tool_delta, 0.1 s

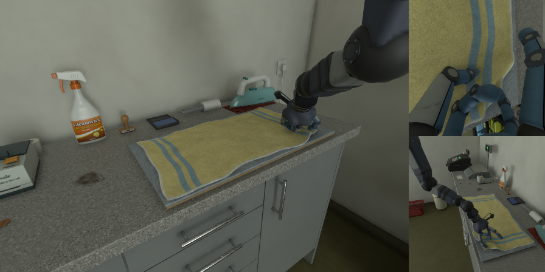R 318 328 722, 17 78 61, 97 -3 -22, 46, tips 0 -6 145, 86 0 147, 0 57 146, 21 0 94. Base. Camera 1267, -2 43 90, 100 5 0

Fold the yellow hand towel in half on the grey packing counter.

R499500501500500500494t500499501i500500500m500494503r500500501 B500500500
